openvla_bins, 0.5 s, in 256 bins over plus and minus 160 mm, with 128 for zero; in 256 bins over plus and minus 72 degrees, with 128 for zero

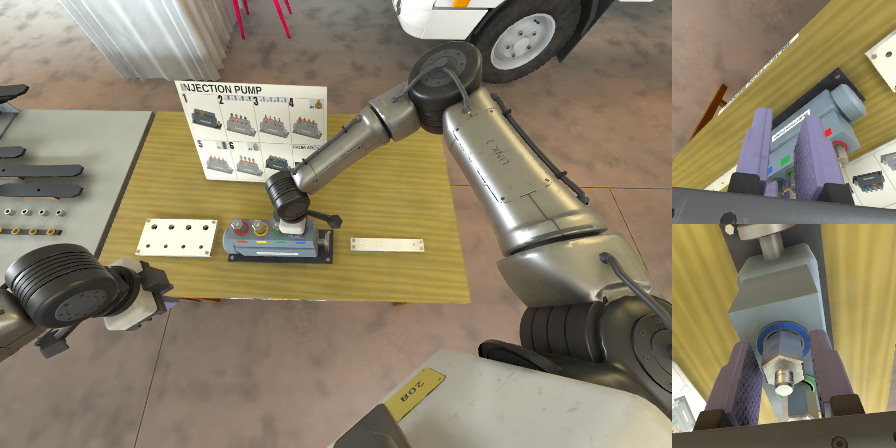R -98 7 651, -1 38 92, -7 92 -38, 38. L -318 136 448, 0 38 93, -56 -77 31, 20. Base. Camera 785, 0 -38 -93

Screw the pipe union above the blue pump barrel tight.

128 128 128 128 148 177 0 128 128 128 128 128 128 54 128 128 128
